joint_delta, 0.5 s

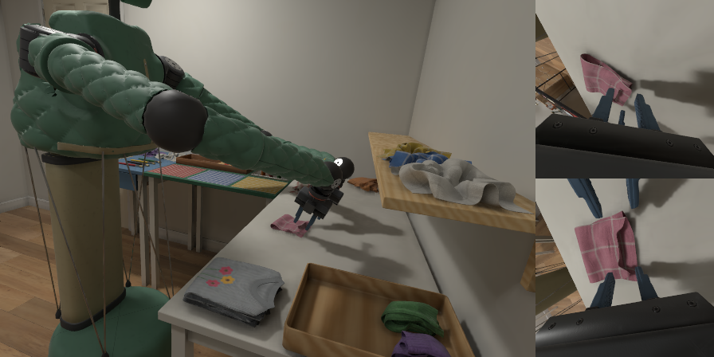R joints 77 19 -100 78 -75 72 -28, 782 69 824, -33 22 -92, 93 -10 -36, 37. L joints 52 36 -60 79 -84 90 125, 806 172 829, -35 -48 -80, 93 -9 -36, 37. Torso joints 748. Base. Camera 931 -849 1213, -29 92 -25, 94 32 8

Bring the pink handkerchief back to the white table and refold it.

R535506486539456497540503 L514523504528483499451503 B500500500
